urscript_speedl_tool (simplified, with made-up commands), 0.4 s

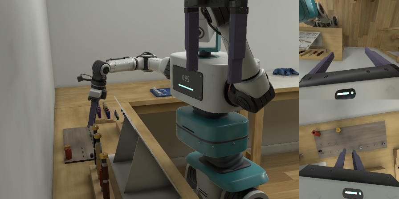R -281 523 1530, -23 97 1, 5 0 100, 26. L 116 126 660, 0 100 0, 42 0 -91, 128. Base. Camera 635, -1 27 96, 100 2 0

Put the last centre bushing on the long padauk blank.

right: speedl(in_tool([0.020, 0.147, 0.104, -0.02, 0.08, 0.08]), a=5)
right: rq_move(203)
left: speedl(in_tool([0.000, 0.000, 0.000, 0.00, 0.00, 0.00]), a=5)
left: rq_move(0)
set_base([0.000, 0.000, 0.000])
